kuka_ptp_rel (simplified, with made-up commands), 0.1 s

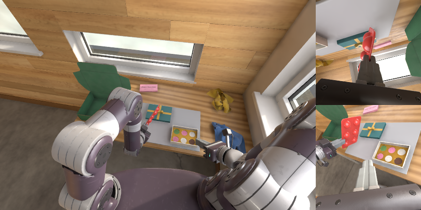R joints 49 -8 64 130 -84 -53 -165, 288 -182 258, 62 50 -61, 40 -86 -30, 0. L joints -21 27 64 103 10 -69 -24, 425 88 154, 81 -13 -57, 40 83 37, 2. Torso joints 777. Base. Camera 16 1 895, 61 2 -80, 3 -100 0

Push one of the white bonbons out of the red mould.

L: PTP_REL {A1 0.13, A2 -0.19, A3 0.54, A4 -0.43, A5 -0.02, A6 -0.23, A7 11.11}
L: GRIP(0.1)
